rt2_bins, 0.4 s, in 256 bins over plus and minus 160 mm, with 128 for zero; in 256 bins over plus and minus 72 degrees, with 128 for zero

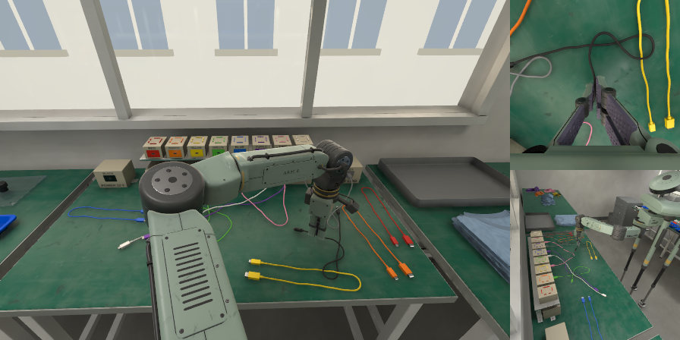R 753 -35 48, 1 0 -100, -97 25 -1, 3. Base. Camera 243 22 568, 82 21 -54, 25 -97 0

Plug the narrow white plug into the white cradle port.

0 79 137 152 128 128 138 255 128 128 128
